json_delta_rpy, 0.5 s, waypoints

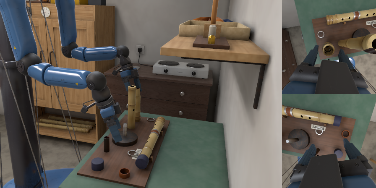R 544 -244 149, 33 13 -94, 37 -93 0, 94. L 493 176 182, 38 -14 -91, -35 -94 -1, 69. Base. Camera 854 -1107 623, -23 92 -32, 97 26 4

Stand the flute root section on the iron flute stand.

{"right": {"position": {"x": 17.4, "y": -28.9, "z": -15.4}, "rotation": {"roll": 1.5, "pitch": -4.2, "yaw": -28.4}}, "left": {"position": {"x": 14.5, "y": -5.3, "z": -0.6}, "rotation": {"roll": -0.6, "pitch": -0.8, "yaw": 2.7}}, "base": {"forward": 0.0, "left": 0.1, "turn_left": 0.0}}
